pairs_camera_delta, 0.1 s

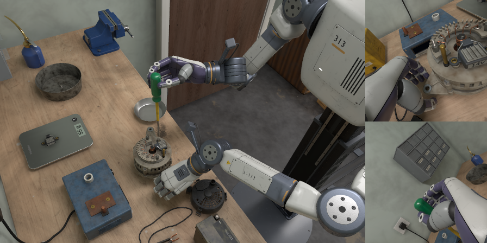R -65 -102 785, -69 56 -47, -72 -60 35, 19, tips 16 33 123, 21 68 125, 4 66 124, -13 65 123, -28 64 109. L -44 189 963, -20 42 88, 86 -36 37, 44, tips 15 -17 124, 21 -76 125, 4 -76 125, -12 -76 122, -28 -79 109. Base. Camera 914, 6 -64 -77

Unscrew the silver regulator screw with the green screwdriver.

R: position x=+2 y=+2 z=-4 rotation rx=-1.2 ry=+11.1 rz=+14.1 grip=-15 thumb thumb_x=+1 thumb_y=+24 thumb_z=-10 index index_x=+0 index_y=-15 index_z=-4 middle middle_x=+1 middle_y=-10 middle_z=-4 ring ring_x=+0 ring_y=-3 ring_z=-1 | L: position x=+0 y=+0 z=+0 grip=-1 thumb thumb_x=+0 thumb_y=+0 thumb_z=+0 middle middle_x=+0 middle_y=-1 middle_z=+0 ring ring_x=+0 ring_y=+0 ring_z=+0 little little_x=+0 little_y=+0 little_z=+0 | base forward=+0 left=+0 turn_left=+0.0
